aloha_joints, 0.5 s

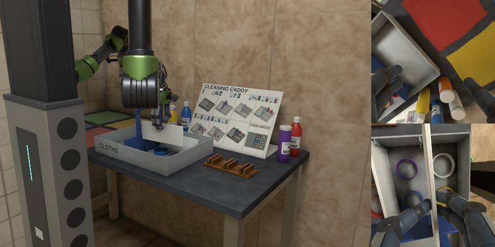R joints -41 -18 119 -23 -78 -142, 318 -64 149, -14 -7 -99, -99 -1 14, 0, tips 0 -9 144, 12 8 146, -12 8 146. L joints 0 -7 130 -27 -92 -144, 429 272 272, 0 0 -100, 70 71 0, 92, tips 0 55 145, 12 -54 146, -12 -54 146. Torso joints 816. Base. Camera -562 -895 489, 75 60 -26, 63 -78 0
[-0.001, -0.126, 2.273, -0.477, -1.609, -2.506, 0.73, 0.000, 0.055, 0.145, 0.012, -0.054, 0.146, -0.012, -0.054, 0.146, -0.711, -0.317, 2.084, -0.396, -1.369, -2.473, 0.00, 0.000, -0.009, 0.144, 0.012, 0.008, 0.146, -0.012, 0.008, 0.146, 0.816, 0.000, 0.000, 0.000]

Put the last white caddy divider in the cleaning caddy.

[0.000, -0.126, 2.273, -0.477, -1.609, -2.506, 0.73, 0.000, 0.056, 0.145, 0.012, -0.054, 0.146, -0.012, -0.054, 0.146, -0.722, -0.313, 2.053, -0.403, -1.349, -2.452, 0.00, 0.000, 0.014, 0.131, 0.012, -0.011, 0.136, -0.012, -0.012, 0.135, 0.816, 0.000, 0.000, 0.000]
